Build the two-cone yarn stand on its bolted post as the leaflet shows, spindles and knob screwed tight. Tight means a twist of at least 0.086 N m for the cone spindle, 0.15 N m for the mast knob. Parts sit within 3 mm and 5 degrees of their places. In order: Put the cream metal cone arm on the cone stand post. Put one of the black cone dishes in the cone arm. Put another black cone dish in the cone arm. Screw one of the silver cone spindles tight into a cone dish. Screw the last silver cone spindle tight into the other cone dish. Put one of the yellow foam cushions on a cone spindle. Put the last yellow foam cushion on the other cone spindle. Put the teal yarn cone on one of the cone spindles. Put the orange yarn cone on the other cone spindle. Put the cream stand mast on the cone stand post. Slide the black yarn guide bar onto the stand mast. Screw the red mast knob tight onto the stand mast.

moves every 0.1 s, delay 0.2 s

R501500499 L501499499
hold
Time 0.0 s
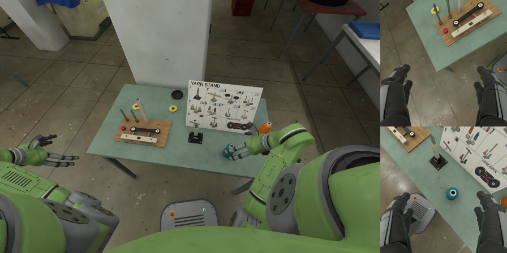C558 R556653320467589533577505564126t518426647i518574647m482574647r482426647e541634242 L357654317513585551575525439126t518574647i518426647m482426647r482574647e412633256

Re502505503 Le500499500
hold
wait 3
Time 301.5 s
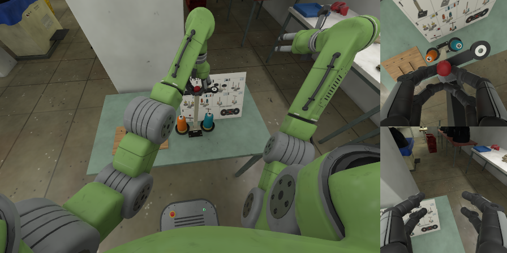C558 R599579392509553585599500489071t519457646i518544646m482544647r482456647e566596287 L507615367499600499595500468023t518519646i518481646m482495641r482505641e476573300

Re500499501 L492499502500547500500t500480491i500531486m500515492r500486492e499511507
Re500498501 L492499504501557500500i500530486m500514492r500486492e500512508
L494498505500558500500t500480492i500529487m500514493r500487493e500504507
L496498506500559500500t500481492m500513493e500497507
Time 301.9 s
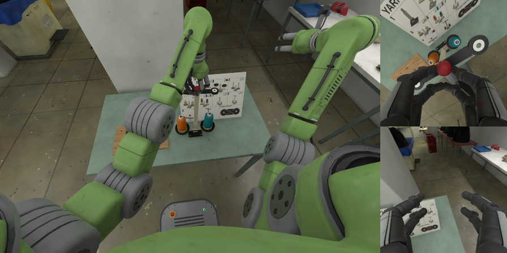C558 R599578392509553585599500489071t519457646i518544646m482544647r482456647e566596287 L505614368500600499578500437023t518519646i518481646m482495642r482505641e475575301

L497499507500559500500i500528487e501496507
Re500499501 L499499507500559500500e502499509
L501499507500559500500i500528488r500488494e503498508
Re500498501 L503499506500559499500e503498508
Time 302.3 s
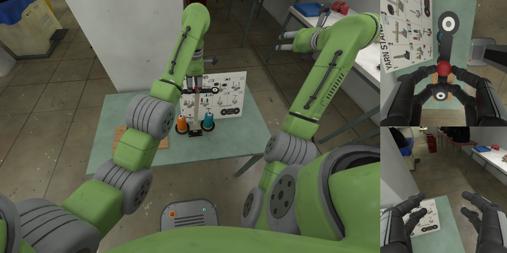C558 R599578392509553585599500489071t519457646i518544646m482544647r482456647e566595287 L504614372499600500500500400023t518520646i518481646m482495642r482505641e475575304

L504499505500559499500e504496506
L505499504500559500500m500512494e505497506
L507499502500559500500i500527489
L508498499500559500500t500482493e506500503
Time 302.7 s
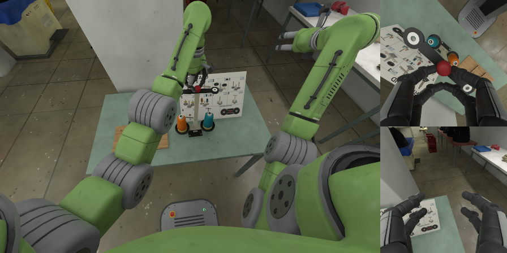C558 R599578392509553584599500489071t519457646i518544646m482544647r482456647e565594286 L505614375500600500423500436023t518520646i518481646m482495642r482506642e477574307

L508498497501559500500r500489494e505499501
L508499496501559500500e505500500
L507499494500559500500e504500500
L505499492500559500500e503500498
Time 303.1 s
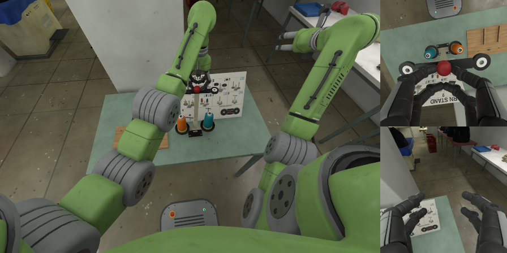C558 R599578392509553585599500489071t519457646i518544646m482544647r482456647e565594286 L509614376500600500402499519023t518520646i518481646m482495642r482506642e479574308

L504499491500559500500i500525490m500511495r500490495e502501497
Re502502503 L503499490500558500500e501500495
L501499489500558500500e500500494
L499499489500559500500e499502494
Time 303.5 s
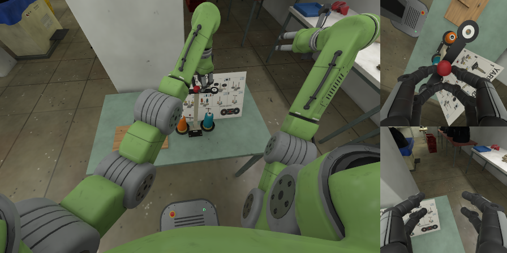C558 R599578392509553585599500490071t519457646i518544646m482544647r482456647e565594286 L512614374500600501453500588023t518520646i518481646m482495642r482506642e480574306

L497499489500559500500t500483493i500524490m500510495r500491495e499503496
L495499490500559500500e498503496
L493499491500559500500e497504497
L491499493500559500500
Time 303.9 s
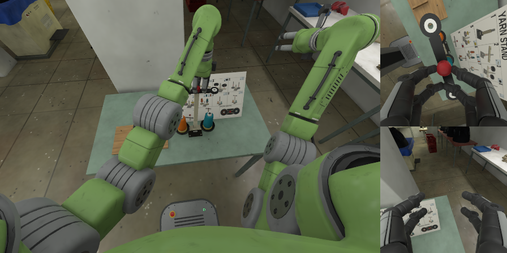C558 R599578392509553585599500490071t519457646i518544646m482544647r482456647e565595287 L512614369501600500549500587023t518520646i518481646m482495642r482506642e479576303

L491499494500555500500
L494499496500534500500
L498499498500512500500
hold
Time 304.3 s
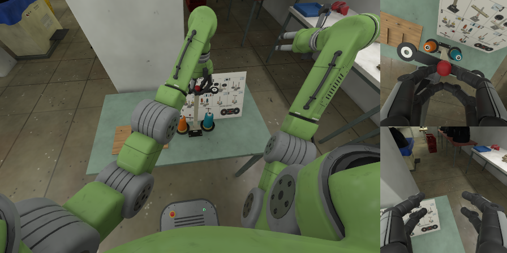C558 R599578392509553585599500490071t519457646i518544646m482544647r482456647e566595287 L510614367501600500595500530023t518520646i518481646m482495642r482506642e478578302

hold
hold
hold
hold
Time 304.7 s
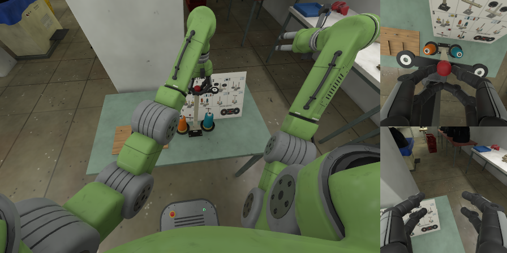C558 R599578392509553585599500489071t519457646i518544646m482544647r482456647e566595287 L509614367500600500598500520023t518520646i518481646m482495642r482506642e478579302

L498498498
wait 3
Lt500491497i500513496m500505498r500495498
Lt500500499i500501500m500501500r500499500
L499498498500499500500t500501500i500499500m500499500r500501500
Lt500501500i500499500m500498500r500501500
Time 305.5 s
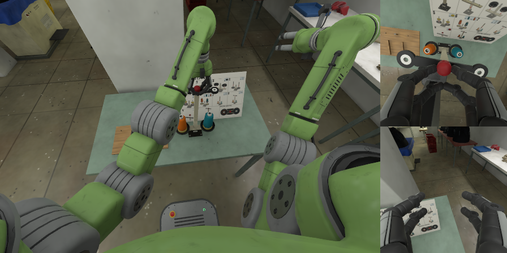C558 R599578392509553585599500489071t519457646i518544646m482544647r482456647e566595287 L509614367500600500598500520024t518520646i518480647m482494642r482506642e478579302

Lt500501500i500498500m500498500r500502500
L500499499501498500500t500502500i500498500m500497500r500502500
L501500499501490500500t500508500i500493499m500485502r500514502
L502500499500479500500t500507500m500483503r500516503
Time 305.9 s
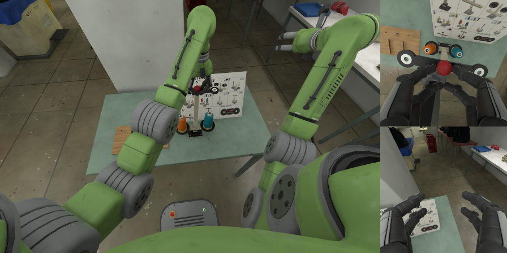C558 R599578392509553585599500489071t519457646i518544646m482544647r482456647e566595287 L509614367500600500597500522030t518523646i518478647m482491643r482509642e478578302

L504499501500463500500t500503500i500495500m500485503r500515503
L505499503500450500500m500491502r500509502
L505499504500445500500r500505501
L503499505501444500500r500503501e503489505
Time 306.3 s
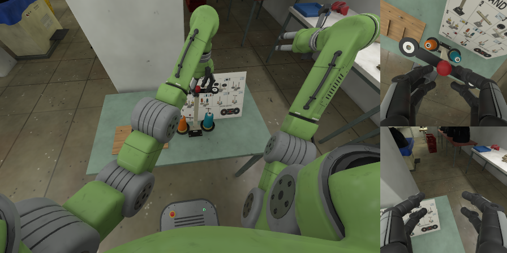C558 R599578392509553585599500489071t519457646i518544646m482544647r482456647e566595287 L511614368500600500574500568042t518529646i518472647m482474646r482525646e479575302

L501499506501444500500e502495506
L499499507501443500500m500499500e502497508
L498499507500443499500e501498508
L496499507500443499500e500498508
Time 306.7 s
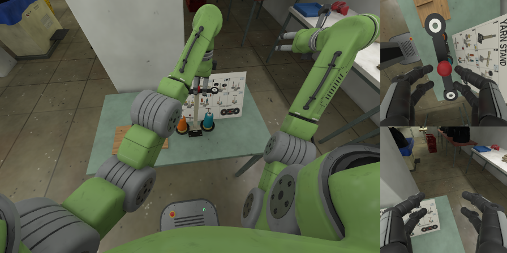C558 R599578392509553585599500489071t519457646i518544646m482544647r482456647e565595287 L513614372500600500498500600042t518529646i518471647m482472646r482528647e480571304

L495499506501443500500e500498506
L493499505501443500500e499499504
L492499503500444500500e497499505
L491499501500444500500e497499504
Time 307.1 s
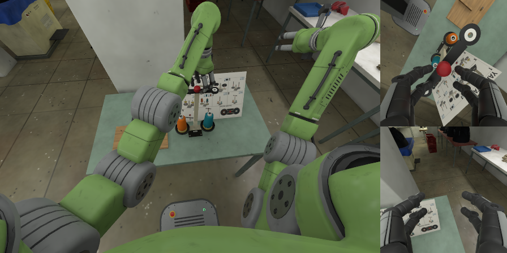C558 R599578392509553585599500489071t519457646i518544646m482544647r482456647e566595287 L512614375500600501430499571042t518529646i518471647m482472646r482528647e480571306

L490499500500443500500e496500501
L490500498500443500500e496502500
L490499496500443500500e496503498
L491499494501443500500e496504497
